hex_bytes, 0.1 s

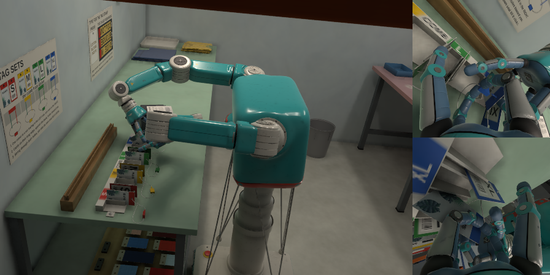R -168 720 1367, 63 73 -26, 75 -66 -3, 0, tips 0 -5 110, 80 0 120, 0 5 110, -76 0 122. L -182 720 1327, -90 43 10, -43 -90 0, 2, tips 0 7 111, 76 0 121, 0 -8 111, -76 0 122. Base. Camera 788, 4 46 89, 100 -8 0

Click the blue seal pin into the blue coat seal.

800800800800800800FFF8008008008008008008008008008008008007F18027FD800800800FFF800800800800800800800800800800800800800800800
